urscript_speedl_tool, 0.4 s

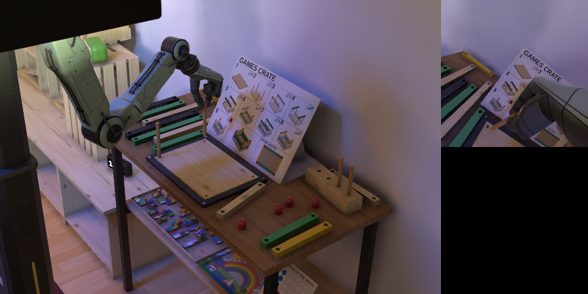R -48 1115 2116, 0 100 -1, 82 0 57, 0, tips 20 41 148, 22 66 151, 8 54 76, -13 52 67. Base. Camera 1289, 0 52 85, 100 0 0

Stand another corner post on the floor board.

speedl(in_tool([0.029, 0.003, 0.017, 0.00, 0.00, -0.02]), a=5)
rq_move(255)
set_thumb([0.000, 0.000, 0.000])
set_index([0.000, 0.000, 0.000])
set_middle([0.000, 0.000, 0.000])
set_ring([0.000, 0.000, 0.000])
set_base([0.000, 0.000, 0.000])
